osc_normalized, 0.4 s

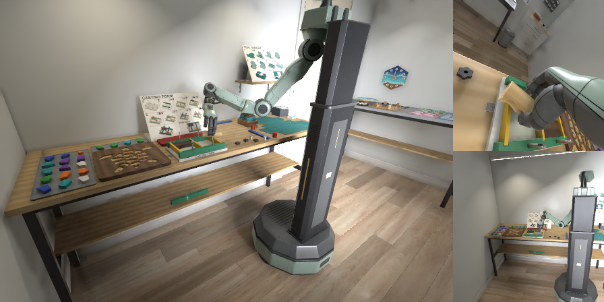R 290 531 91, 1 15 -99, -93 37 5, 44, tips 20 24 149, 30 87 150, 8 87 150, -14 51 68. Base. Camera -779 1112 488, 77 -50 -39, -54 -84 1

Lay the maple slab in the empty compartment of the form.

[-0.045, 0.191, -0.016, -0.003, 0.002, 0.439, 0.49, 0.000, 0.000, 0.000, 0.000, 0.000, 0.000, 0.000, 0.000, 0.000, 0.000, 0.000, 0.000, 0.000, 0.000, 0.000]
